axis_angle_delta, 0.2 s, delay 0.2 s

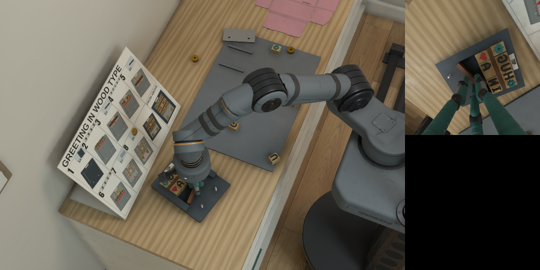R 528 257 35, 0 1 -100, 100 5 0, 17. Base. Camera 142 825 1644, 24 -40 -88, -91 -41 -6

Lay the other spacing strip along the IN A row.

position: 0.3 0.0 -0.3; rotation: 0.00 0.01 -1.00 13.9; gripper: 1.1
base: 0.0 0.0 0.0
